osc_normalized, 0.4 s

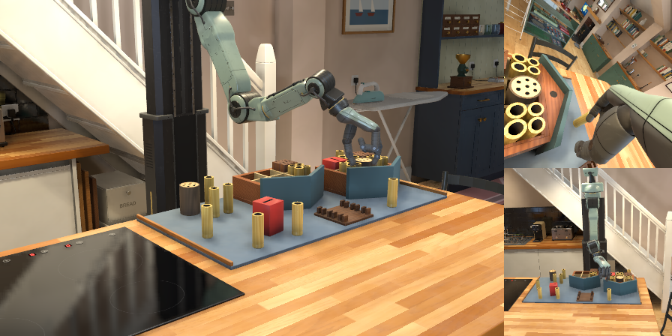R 719 55 1072, 12 -8 -99, 78 62 5, 26, tips 20 25 149, 20 88 150, 8 52 90, -13 48 80. Base. Camera 1712 -1405 1494, -69 68 -25, 71 71 0

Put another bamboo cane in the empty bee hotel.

[0.450, 0.114, -0.010, 0.109, 0.147, -0.283, 0.54, 0.000, 0.000, 0.000, 0.000, 0.000, 0.000, 0.000, 0.000, 0.000, 0.000, 0.000, 0.000, 0.000, 0.000, 0.000]
